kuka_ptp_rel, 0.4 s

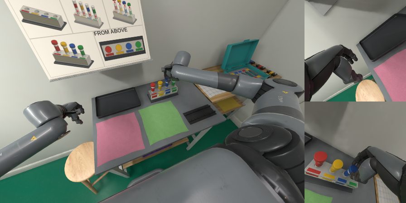R joints 32 76 -43 111 44 -61 60, 614 -341 947, 2 -1 -100, 98 -19 2, 23, tips 16 26 123, 25 66 124, 6 65 124, -14 42 56. L joints 29 74 -49 129 33 -66 69, 533 219 921, 0 0 -100, -100 -1 0, 48, tips 17 -15 124, 26 -79 125, 6 -79 124, -13 -40 67. Torso joints 662. Base. Head -22 51. Camera 120 -28 1411, 58 -24 -78, -37 -93 0

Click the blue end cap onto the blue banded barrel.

R: PTP_REL {A1 -0.49, A2 -0.44, A3 -0.31, A4 -0.28, A5 -0.90, A6 0.47, A7 0.30}
R: GRIP(25.2)
R: SET_thumb({thumb_x -3.9, thumb_y -30.4, thumb_z 10.8})
R: SET_index({index_x 1.0, index_y 17.3, index_z 5.2})
R: SET_middle({middle_x 0.0, middle_y 15.0, middle_z 5.9})
L: PTP_REL {A1 -0.08, A2 0.09, A3 0.04, A4 0.06, A5 -0.01, A6 0.07, A7 0.03}
L: GRIP(48.5)
